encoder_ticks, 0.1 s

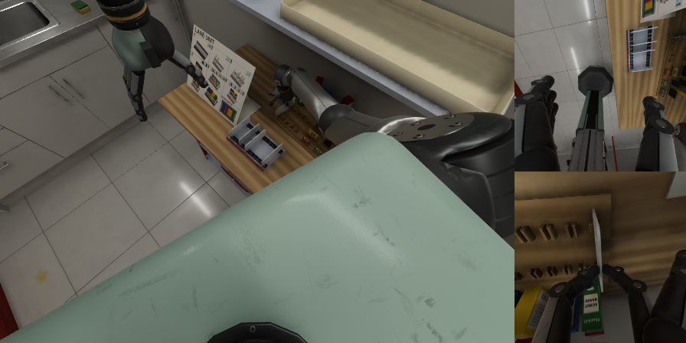R joints 35 27 -11 44 -26 -65 10, 643 -528 66, 14 -32 -94, 98 19 8, 0, tips 0 -9 146, 23 102 129, 0 8 148, -23 102 129. L joints 130 3 -110 93 -71 39 -91, 484 -39 503, 0 0 -100, 0 -100 0, 126, tips 0 76 145, 23 -74 147, 0 -74 147, -23 -74 147. Torso joints 917. Base. Head -31 66. Camera 107 -33 820, 35 -21 -91, -52 -86 0
2447,2360,1928,2543,1755,1311,2161,0,0,-9,146,23,102,129,0,8,148,-23,102,129,3531,2084,798,3103,1244,2495,1015,126,0,76,145,23,-74,147,0,-74,147,-23,-74,147,917,0,0,2048,1694,2798

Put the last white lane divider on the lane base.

2447,2361,1929,2545,1754,1310,2161,0,0,-4,142,23,99,132,0,-2,142,-23,98,132,3531,2084,798,3103,1244,2495,1015,126,0,76,145,23,-74,147,0,-74,147,-23,-74,147,917,0,0,2048,1694,2798
